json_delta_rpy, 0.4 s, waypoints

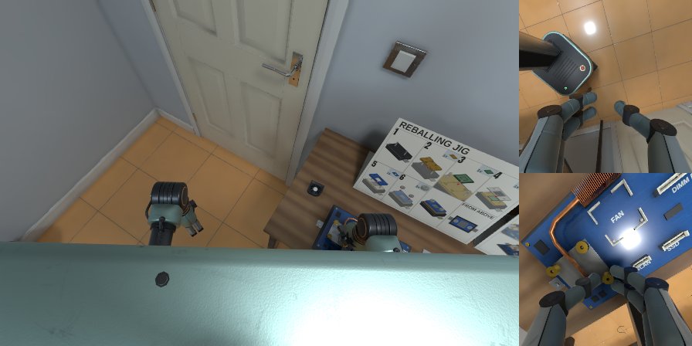R 259 -279 49, 0 0 -100, -90 -43 0, 14, tips 0 -16 145, 12 15 146, -12 15 146. L 306 231 82, -3 3 -100, 77 64 -1, 24, tips 0 21 145, 12 -20 147, -12 -20 146. Base. Camera 113 1 872, 44 1 -90, 3 -100 0

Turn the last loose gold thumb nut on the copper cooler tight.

{"right": {"position": {"x": -1.9, "y": 1.3, "z": 2.0}, "rotation": {"roll": 0.0, "pitch": 0.0, "yaw": 52.6}, "grip": 0.12, "thumb": {"thumb_x": 0.0, "thumb_y": -0.5, "thumb_z": 0.0}, "index": {"index_x": 0.0, "index_y": 1.5, "index_z": 0.0}, "middle": {"middle_x": 0.0, "middle_y": 0.5, "middle_z": 0.0}}, "left": {"position": {"x": 0.2, "y": 0.3, "z": -0.1}, "rotation": {"roll": -0.5, "pitch": 0.0, "yaw": -0.4}, "grip": 0.18, "thumb": {"thumb_x": 0.0, "thumb_y": 0.1, "thumb_z": 0.0}, "index": {"index_x": 0.0, "index_y": -0.2, "index_z": 0.2}, "middle": {"middle_x": 0.0, "middle_y": 0.3, "middle_z": 0.1}}, "base": {"forward": 0.2, "left": 0.0, "turn_left": 0.0}}
